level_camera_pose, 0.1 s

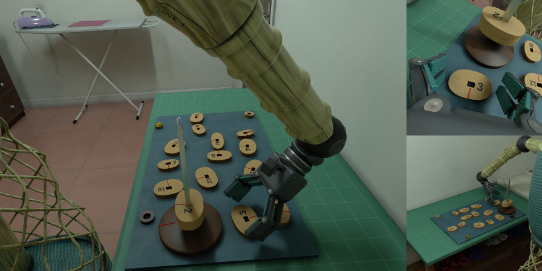R 62 459 396, -68 70 -21, -30 0 96, 102. Camera 498, -3 54 84, 100 5 0
R515615349432570479470500596102

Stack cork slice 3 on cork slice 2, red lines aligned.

R515615349432571479470500596102
